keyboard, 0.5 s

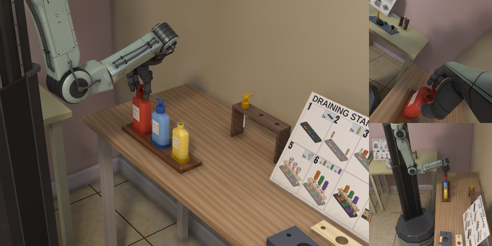R -136 814 1675, -1 100 0, -53 0 85, 56, tips 19 18 149, 30 94 150, 8 94 150, -13 49 80. Base. Camera 983, 1 49 87, 100 -2 0

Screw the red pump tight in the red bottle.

> x12 thumb 0 7 0 index 0 -8 0 middle 0 -7 0
